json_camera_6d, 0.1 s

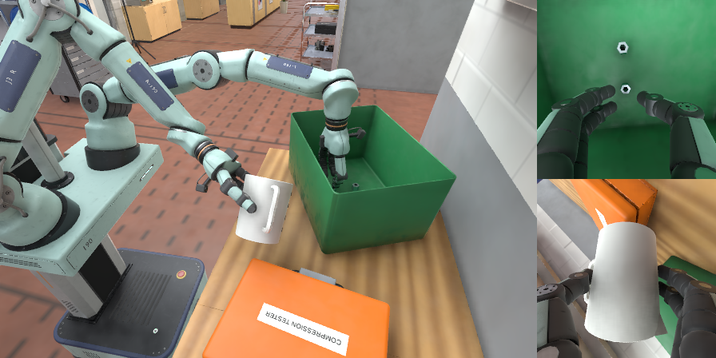R -20 60 645, 70 65 -31, 34 8 94, 98, tips 0 -63 177, 15 57 178, -15 59 178. L 203 -7 880, 9 78 61, 18 59 -78, 34, tips 0 29 176, 15 -27 178, -15 -27 178. Camera 627, -1 -77 -63
{"right": {"position": [-0.020, 0.060, 0.645], "rotation": [-0.633, 0.757, 0.161, 0.336, 0.082, 0.938], "gripper": 0.098, "thumb": [0.000, -0.063, 0.177], "index": [0.015, 0.057, 0.178], "middle": [-0.015, 0.059, 0.178]}, "left": {"position": [0.203, -0.007, 0.880], "rotation": [0.980, -0.181, 0.087, 0.179, 0.594, -0.784], "gripper": 0.034, "thumb": [0.000, 0.029, 0.176], "index": [0.015, -0.027, 0.178], "middle": [-0.015, -0.027, 0.178]}}

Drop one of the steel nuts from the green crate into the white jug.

{"right": {"position": [-0.020, 0.060, 0.645], "rotation": [-0.633, 0.757, 0.161, 0.337, 0.082, 0.938], "gripper": 0.084, "thumb": [0.000, -0.048, 0.177], "index": [0.015, 0.046, 0.178], "middle": [-0.015, 0.047, 0.178]}, "left": {"position": [0.202, -0.001, 0.885], "rotation": [0.980, -0.181, 0.087, 0.179, 0.594, -0.784], "gripper": 0.032, "thumb": [0.000, 0.028, 0.176], "index": [0.015, -0.025, 0.178], "middle": [-0.015, -0.025, 0.178]}}
